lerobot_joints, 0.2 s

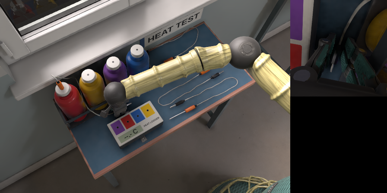R joints 101 6 73 73 98 77 -10, 855 152 21, 12 -4 -99, 96 -26 12, 23. Torso joints 448. Base. Camera 449 388 1195, 28 -29 -92, -71 -70 0
{"j1.pos": 100.6, "j2.pos": 6.4, "j3.pos": 72.6, "j4.pos": 72.8, "j5.pos": 98.0, "j6.pos": 76.9, "j7.pos": -9.8, "grip.pos": 21, "t1.pos": 448.4, "forward.pos": 0.0, "left.pos": 0.0, "turn_left.pos": 0.0}

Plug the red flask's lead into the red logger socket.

{"j1.pos": 100.6, "j2.pos": 6.4, "j3.pos": 72.6, "j4.pos": 72.8, "j5.pos": 98.0, "j6.pos": 76.9, "j7.pos": -9.8, "grip.pos": 0, "t1.pos": 448.4, "forward.pos": 0.0, "left.pos": 0.0, "turn_left.pos": 0.0}
